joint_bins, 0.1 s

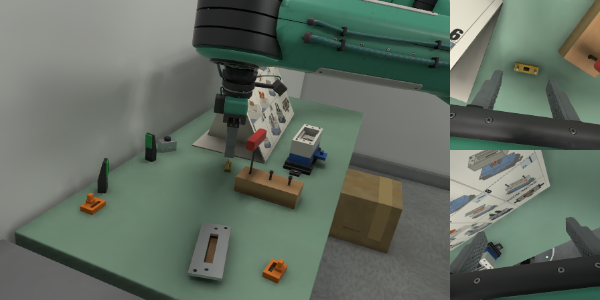R joints 96 27 -83 82 -86 100 -124, 659 -125 1029, 0 0 -100, 0 -100 0, 110. L joints 99 53 -112 110 90 -74 -84, 544 277 857, 0 0 -100, -65 76 0, 62. Torso joints 576. Camera 27 927 1217, 58 -71 -41, -74 -67 12

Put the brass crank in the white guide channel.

128 128 128 128 128 128 128 255 127 128 128 128 128 129 127 143 128
